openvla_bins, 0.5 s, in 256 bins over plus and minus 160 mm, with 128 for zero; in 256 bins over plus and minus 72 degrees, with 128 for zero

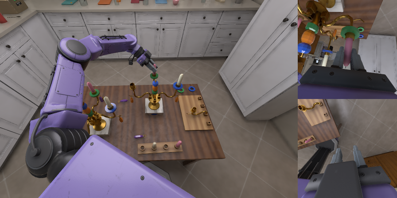R 541 59 375, 0 59 81, 100 8 -6, 35. L 39 -196 729, 70 56 44, 24 -77 60, 23. Base. Head 29 54. Camera 746, 0 -58 -81

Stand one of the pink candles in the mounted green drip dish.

128 128 128 128 128 128 96 128 128 129 128 128 128 91 128 128 128 128 128
